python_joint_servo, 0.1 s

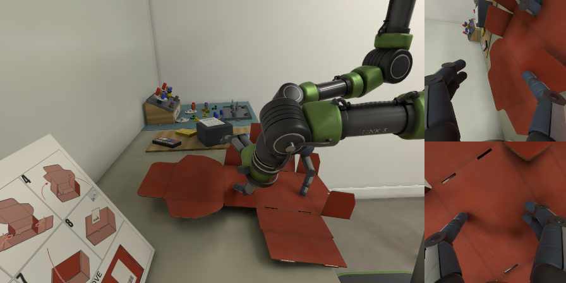R joints -17 -1 86 39 -89 30, 464 0 28, 41 36 -84, 85 -49 20, 99, tips 0 -59 146, 12 58 147, -12 57 147. L joints 1 9 78 28 -76 -70, 599 59 116, 40 -85 -34, -15 31 -94, 99, tips 0 58 146, 12 -58 147, -12 -58 147. Torso joints 752. Base. Camera 622 648 399, 4 -93 -35, -100 -2 -6
right.servo_j([-0.291, -0.023, 1.503, 0.684, -1.554, 0.521])
right.gripper.move(0.099)
right.move_thumb(0.000, -0.059, 0.146)
right.move_index(0.012, 0.058, 0.147)
right.move_middle(-0.012, 0.057, 0.147)
left.servo_j([0.013, 0.165, 1.368, 0.486, -1.330, -1.213])
left.gripper.move(0.099)
left.move_thumb(0.000, 0.058, 0.146)
left.move_index(0.012, -0.058, 0.147)
left.move_middle(-0.012, -0.058, 0.147)
torso.move(0.752)
base.move(0.000, 0.000, 0.000)

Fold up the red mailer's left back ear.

right.servo_j([-0.295, -0.009, 1.479, 0.680, -1.555, 0.539])
right.gripper.move(0.098)
right.move_thumb(0.000, -0.057, 0.146)
right.move_middle(-0.012, 0.056, 0.147)
left.servo_j([-0.002, 0.180, 1.305, 0.491, -1.281, -1.222])
left.move_thumb(0.000, 0.059, 0.145)
left.move_index(0.012, -0.059, 0.147)
left.move_middle(-0.012, -0.057, 0.147)
